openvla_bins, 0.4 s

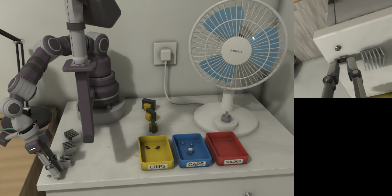R -226 176 680, 38 82 43, -6 -44 90, 13. Camera 1263, 0 -90 -44

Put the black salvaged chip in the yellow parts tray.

121 112 120 128 128 128 29
